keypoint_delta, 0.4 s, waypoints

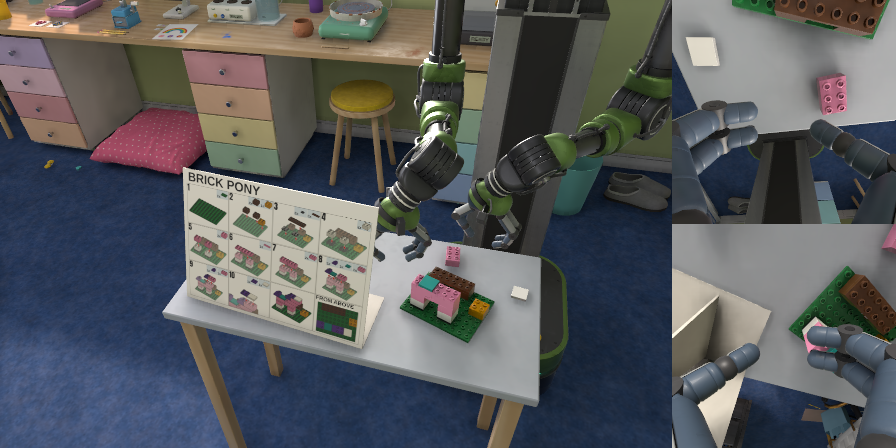R 84 733 750, 0 100 0, 99 0 14, 39, tips 0 -29 130, 12 27 131, -12 27 131. L 289 769 832, 0 100 -5, -86 3 51, 43, tips 0 31 129, 12 -29 131, -12 -29 131. Base. Camera 848, -3 65 76, 100 5 0

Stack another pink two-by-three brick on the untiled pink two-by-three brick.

R384509571493499500502500501t500498500i500502500m500503500 L442528520492499495506502533t500500500i500500500m500500500 B500500500
